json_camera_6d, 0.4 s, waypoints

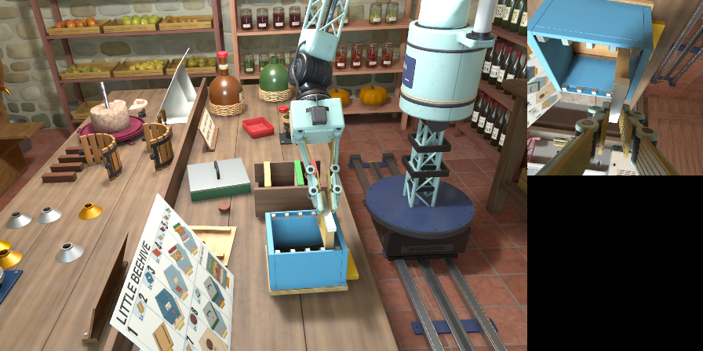R 137 59 916, 6 93 -36, 100 -6 2, 16. Base. Camera 706, -4 -86 -50
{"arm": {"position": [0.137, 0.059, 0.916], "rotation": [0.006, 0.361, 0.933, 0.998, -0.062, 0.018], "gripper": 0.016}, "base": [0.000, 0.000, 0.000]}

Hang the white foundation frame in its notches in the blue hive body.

{"arm": {"position": [0.140, 0.095, 0.937], "rotation": [0.006, 0.363, 0.932, 0.998, -0.056, 0.016], "gripper": 0.010}, "base": [0.000, 0.001, 0.000]}
